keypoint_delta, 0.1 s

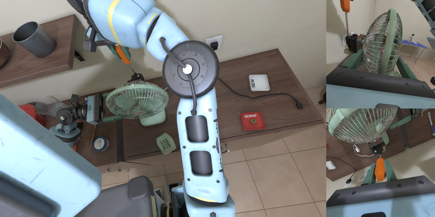R -211 379 377, 1 100 3, -100 1 6, 25. L -274 506 244, 98 7 16, 16 3 -99, 94. Base. Camera 786, -16 91 39, 98 18 0

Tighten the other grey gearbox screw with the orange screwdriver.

R500502501471500511524500489 L500501500 B500500500
